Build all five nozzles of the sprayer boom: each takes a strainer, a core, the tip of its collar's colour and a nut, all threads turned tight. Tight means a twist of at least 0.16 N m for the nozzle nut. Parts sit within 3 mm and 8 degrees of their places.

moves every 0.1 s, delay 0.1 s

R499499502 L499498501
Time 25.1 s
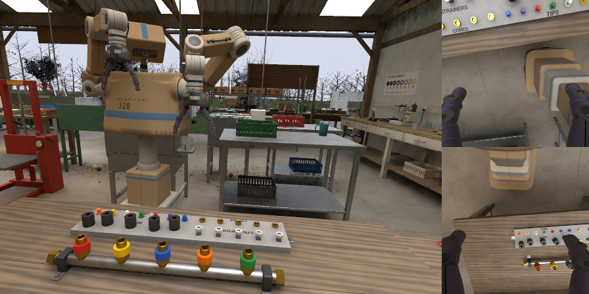C512 R399492476500600500598500482126t500426646i500574647e353429527 L474531456500600500402500518126t500575646i500426647e510444495

R499497502 L499496502
R499491502e501494498 L499491502e496487502
R499484502e501486498 L499484502e493476504
R498477502e501480498 L499477501e492469504
R498472502e502479498 L499472501e493469505
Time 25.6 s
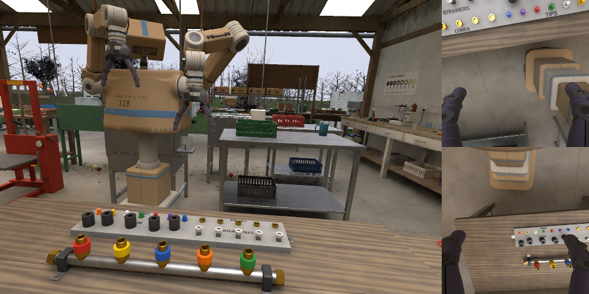C512 R399488476500600500598500482126t500426646i500574647e353426527 L474527456500600500402500518126t500575646i500426647e509439496

R499472501e502479498 L499471501e494471504
R499475501e502480498 L499474502e495473503
R499478501e502480498 L499477501e496475501
R499479502e501480498 L499478501e497476500
R499478502e501480499 L499478502e497477500
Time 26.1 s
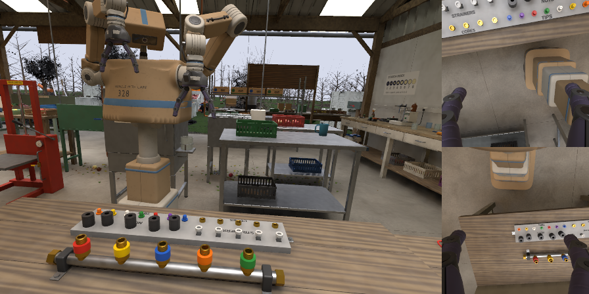C512 R399474476500600500598500482126t500426646i500574647e354412527 L474513456500600500402500518126t500575646i500426647e506421498

R499477502e501480499 L499478502e497476501
R498478502e501480498 L499478502e496476500
R498478502e501480498 L499477501e496476500
R499481501e501480498 L499480501e497477499
R499487501e502483497 L499486501e497481497
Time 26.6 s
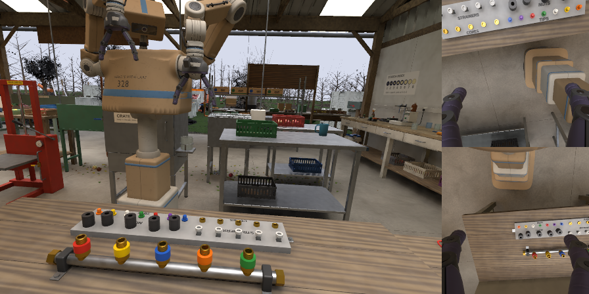C512 R399463476500600500598500482126t500426646i500574647e354401527 L474502456500600500402500518126t500575646i500426647e504408499

L499494502e498490497
hold
hold
hold
hold
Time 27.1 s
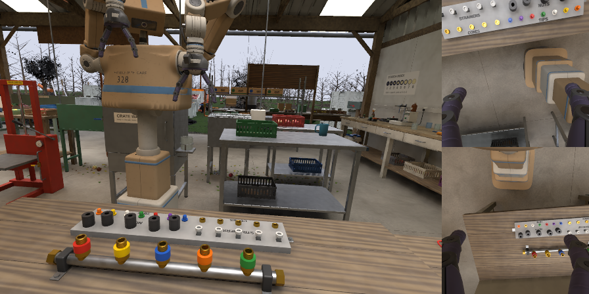C512 R399462475500600500598500482126t500426646i500574647e354398527 L475501456500600500402500518126t500575646i500426647e504406499

hold
B502504503
B505511508
B509519514
B512526519
B515533523
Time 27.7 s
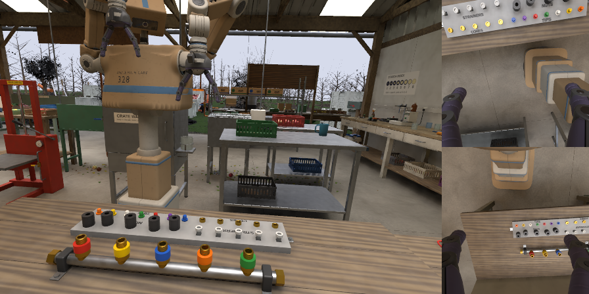C512 R405462472500600500599500485126t500426646i500574647e361399521 L481500455500600500401500516126t500575646i500426647e512406498

B517539528
B520544532
B522550536
B524555539
B526561543
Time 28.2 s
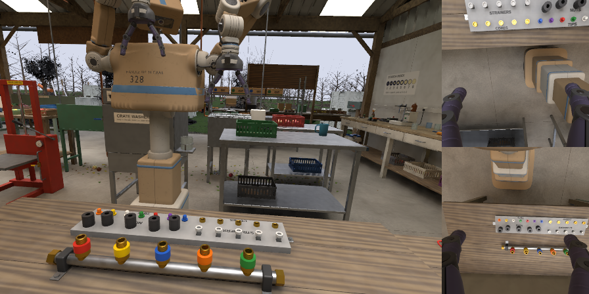C512 R434462460500600500600500496126t500426646i500574647e386398502 L512500451500600500400500504126t500575646i500426647e539406498

B527563545
B528565547
B529567548
B529568548
B529568548
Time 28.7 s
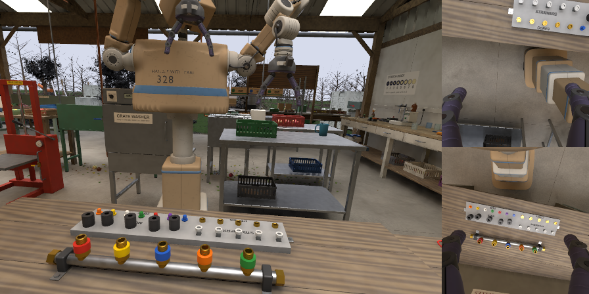C512 R476462449500600500599500511126t500426646i500574647e418398485 L554501451500600500401500489126t500575646i500426647e570406502

B529569549
B528567548
B528565547
B527562544
B525557540
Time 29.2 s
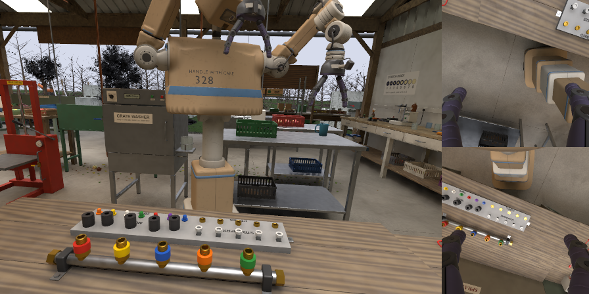C512 R524462444500600500596500528126t500426646i500574647e461398470 L601501460500600500404500472126t500575646i500426647e607406512

B522552537
B521549535
B519543531
B517537527
B513530522
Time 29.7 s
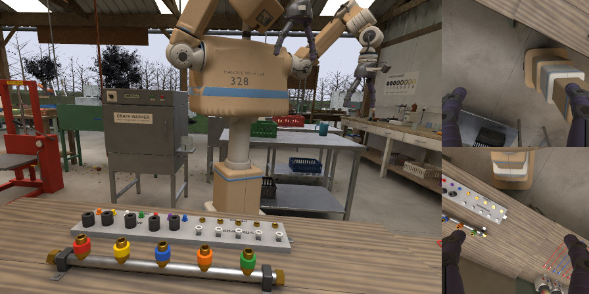C512 R561462446500600500591500540126t500426646i500574647e494398463 L635500472500600500408500460126t500575646i500426647e635406525

B510523516
B507516511
B504509506
hold
hold
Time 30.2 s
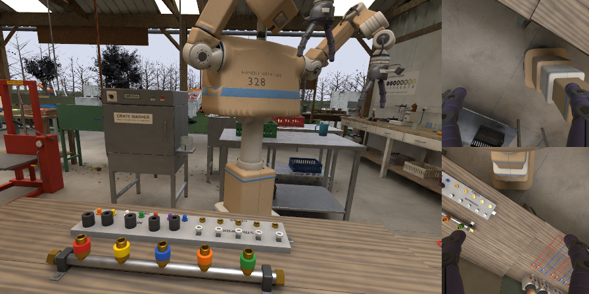C512 R577462448500600500589500545126t500426646i500574647e508398462 L649501479500600500411500455126t500575646i500426647e645405531

hold
hold
hold
hold
hold
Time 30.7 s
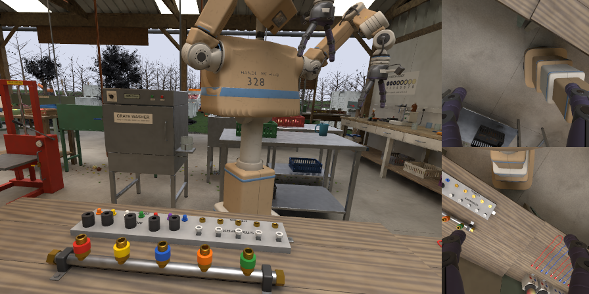C512 R577462448500600500589500545126t500426646i500574647e510398462 L649501479500600500411500455126t500575646i500426647e646406531

L497498500
hold
hold
hold
hold
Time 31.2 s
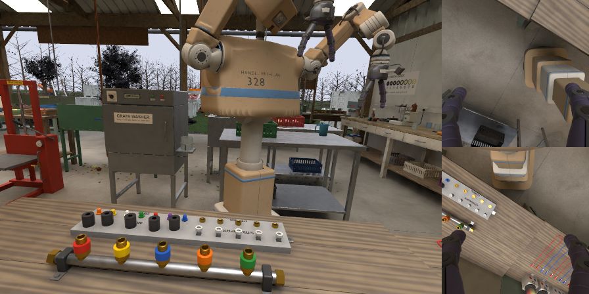C512 R576462448500600500589500545126t500426646i500574647e509398462 L649501478500600500411500455126t500575646i500426647e646406531

hold
hold
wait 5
R495507496t500505500i500494500
R492516491500499500500t500512500i500488500
R489527485500498500500t500511500i500489500
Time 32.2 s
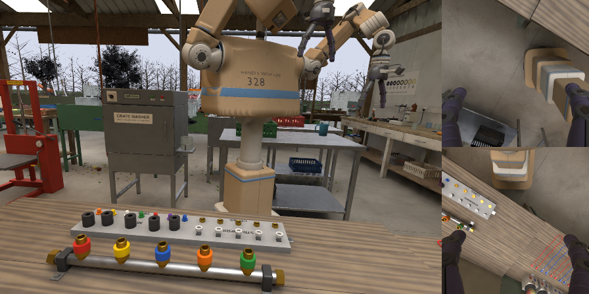C512 R576464447500600500589500545124t500429646i500570647e509398461 L649501479500600500411500455126t500575646i500426647e646406531

R488536483500498500500t500509499i500490499e501503484
R487542482500497500500t500507500i500489500e502505476
R487543482t500506500i500489500e503508473
R487543482499498500500t500506500i500488500e505511472
R487543483499497499500t500507500i500489497e506514468
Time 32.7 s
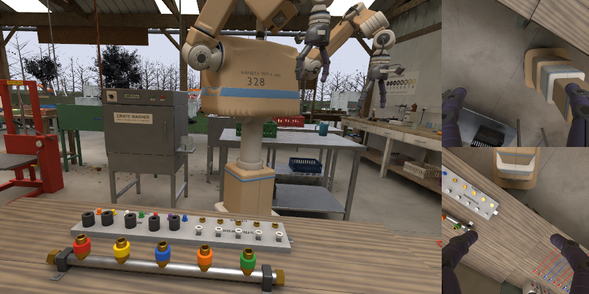C512 R571482439500600501587500549094t500443646i500553647e509400452 L649501478500600500411500455126t500575646i500426647e646406531

R488543483t500507500i500489492e507517466
R488543483499498500500t500508500i500487485e508522465
R488543482499498500500t500508497i500488487e508525466
R488543483499497500500t500508494i500489492e507526470
R488543483499497500500t500508491i500491497e507527471
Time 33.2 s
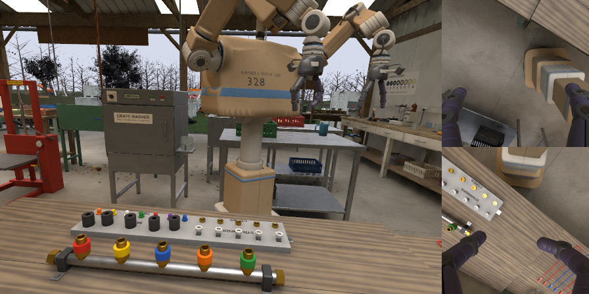C512 R565506429500600501585500553061t500455645i500533633e511409434 L649501478500600500411500455126t500575646i500426647e646406531

R488544484t500511488i500495499e506530471
R488544483500498499500t500511490i500496500e504534470
R488544483500497499500t500509494i500498500e503535474
R488543483t500506498e502537476
R488544484499498500500t500505499e501541476
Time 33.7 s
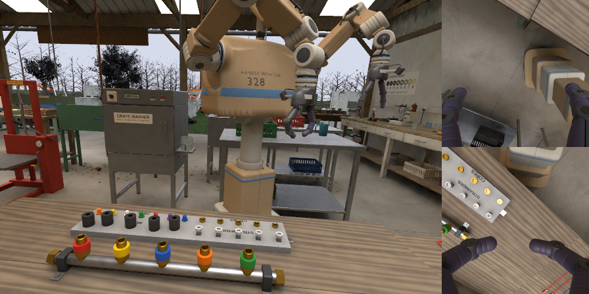C512 R559531419500600501582500557035t500472631i500524631e513429417 L649501478500600500411500455126t500575646i500426647e646406531

R489544483499498500500t500497502i500493497e499546476
R489544484499497500500t500502500i500499500e496545479
R488544484i500501500e495545483
R488544484500497499500e496543488
R489543483500497499500i500502501e494543491
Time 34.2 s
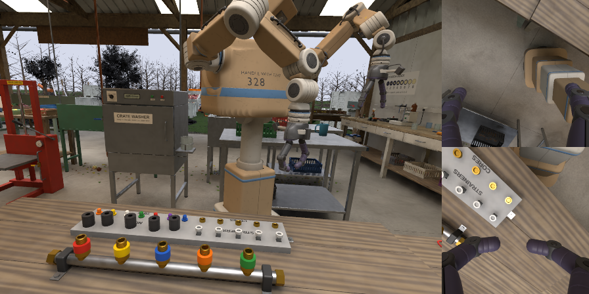C512 R554553411499600500580500560030t500475631i500521630e512448408 L649501478500600500411500455126t500575646i500426647e646406531

R489544483499497499500e493544493
R489543484e495544496
R490543485499498499500e495543500
R490544485499498500500e496541505
R490541486499498500500e497540507
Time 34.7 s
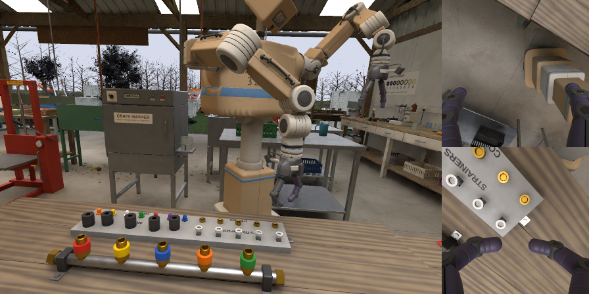C512 R549577402500600500577500564030t500476630i500523631e508470405 L649500478500600500411500455126t500575646i500426647e646406531

R492532490499498499500
R494525494
R498511497500499499500
R498504499
hold
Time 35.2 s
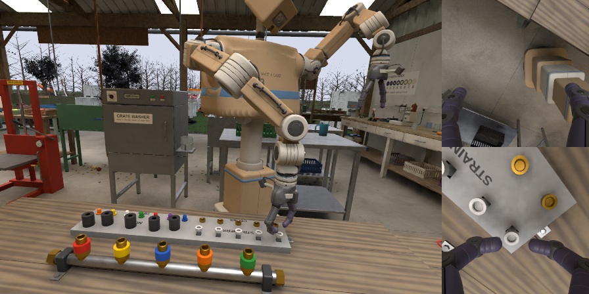C512 R546593398500600500575500566030t500476630i500523631e508484408 L649501478500600500411500455126t500575646i500426647e646406531

hold
R499498501
hold
R498497501
R498497502
hold
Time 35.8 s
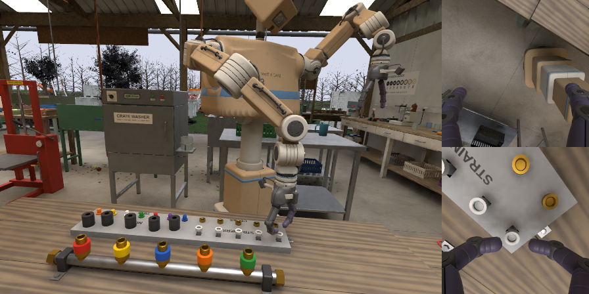C512 R546593397500600500575500566030t500476630i500523631e508484408 L649501478500600500411500455126t500575646i500426647e646406531

R498498501
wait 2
R498500499499500500500
R498501497
R498504498
R498507499
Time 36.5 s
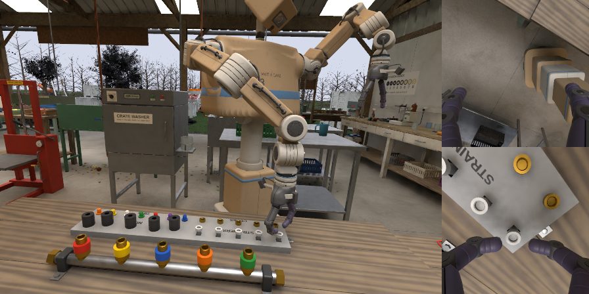C512 R546593397500600500575500566030t500476630i500523631e508485408 L649501478500600500411500455126t500575646i500426647e646406531

R499509501
R499508501e503513507
R499507501e502513508
R498504500e502510505
R498501501
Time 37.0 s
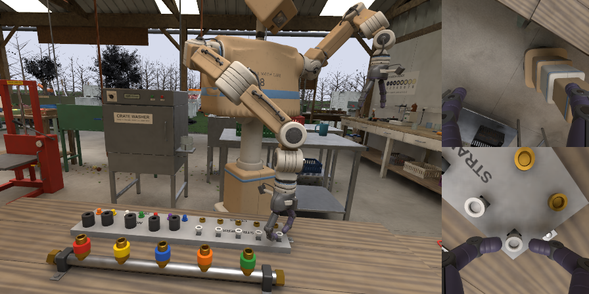C512 R546598397500600500575500566030t500476630i500523631e508489410 L649501478500600500411500455126t500575646i500426647e646406531

R498500501
hold
Rt500505500i500495500
hold
Rt500504500i500495500
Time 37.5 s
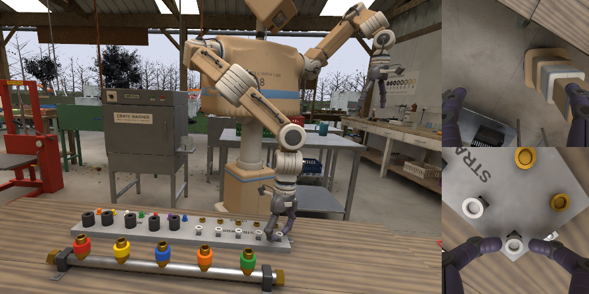C512 R546598397500600500575500566026t500479630i500521631e508490411 L649501478500600500411500455126t500575646i500426647e646406531

Rt500503500i500495500
Ri500495500
Rt500503500i500495500
Rt500499499i500498499
Rt500501498i500495497
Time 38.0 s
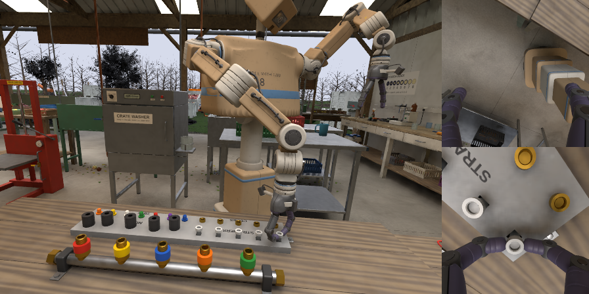C512 R546598397500600500575500566017t500482631i500516631e508490411 L649501478500600500411500455126t500575646i500426647e646406531

R498498501t500503497i500493496
R498494501i500494497
R498489500t500505498i500494497
R498485500
R496483498
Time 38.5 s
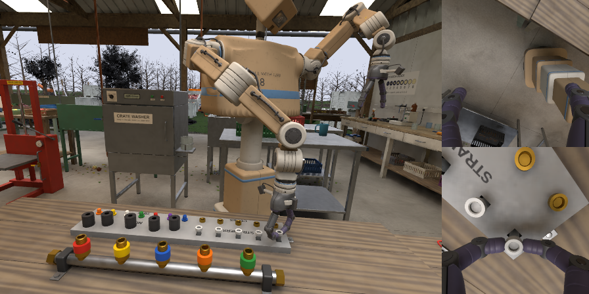C512 R546597397500600499575500566016t500482629i500514630e507489410 L649501478500600500411500455126t500575646i500426647e646406531

R489479489i500493497
R483475479
R476473470
R471472464
R468473460
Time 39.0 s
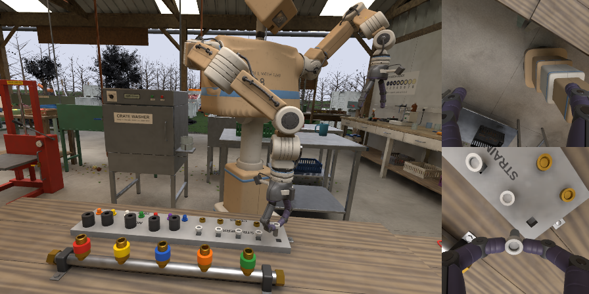C512 R540586388500600499575500566016t500482630i500514630e500480403 L649501478500600500411500455126t500575646i500426647e646406531

R467476458
R466479458
R468483460
R475491469
R482498478
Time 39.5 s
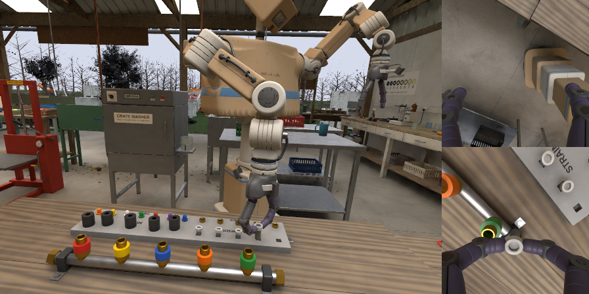C512 R523575367500600500575500566016t500482630i500514630e489473398 L649501478500600500411500455126t500575646i500426647e646406531

R491501490
hold
R499499501499500501500
hold
hold
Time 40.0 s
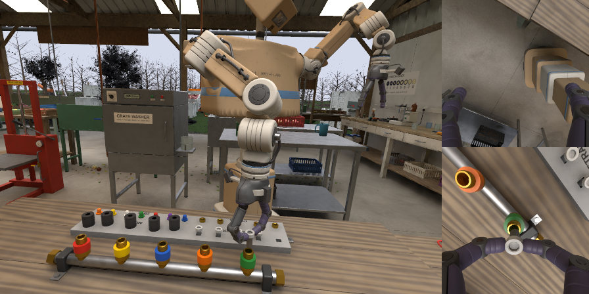C512 R519575361500600500575500566016t500482630i500514630e490474398 L649501478500600500411500455126t500575646i500426647e646406531

hold
hold
R498499503
hold
hold
hold
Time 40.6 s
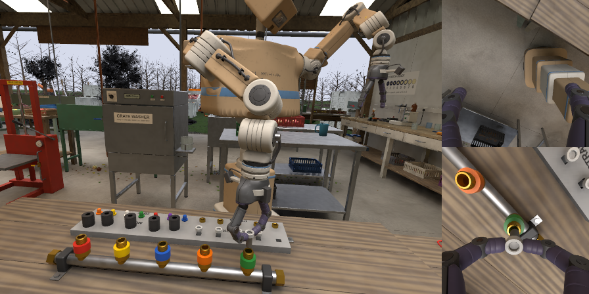C512 R519575361499600499575501566016t500482630i500514630e490474398 L649501478500600500411500455126t500575646i500426647e646406531

R498501501
R498503500
R498506500
R499508501
R499510502
R499510502
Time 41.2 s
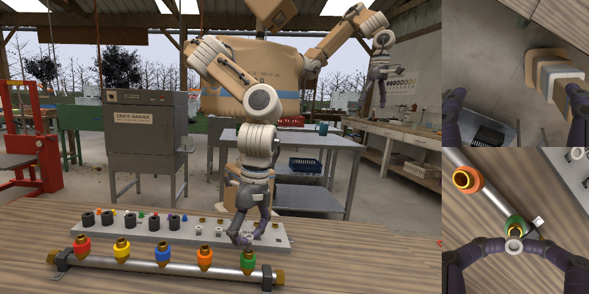C512 R518578361499600499575501566016t500482630i500514630e491476399 L649501478500600500411500455126t500575646i500426647e646406531

R498510502e510518507
R499509501e510517508
R498508502e509513507
R499504502t500504499i500495498
R498501502t500501500i500498500
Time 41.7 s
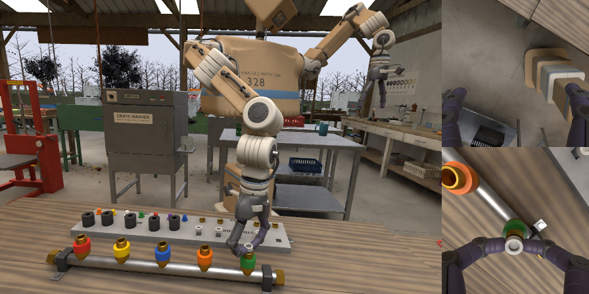C512 R519583361499600499575501566016t500482630i500514630e495483402 L649501478500600500411500455126t500575646i500426647e646406531

R498501502t500499500i500501501
Rt500497499i500504501
Rt500495499i500506501
Rt500494500i500511502
Rt500497501i500512503
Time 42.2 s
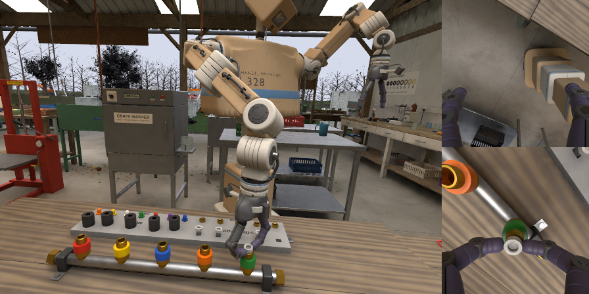C512 R519584361499600499575501566020t500478629i500515628e495484402 L649501478500600500411500455126t500575646i500426647e646406531

Ri500506501
Rt500501500i500501500
hold
hold
Ri500499500
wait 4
R498497503
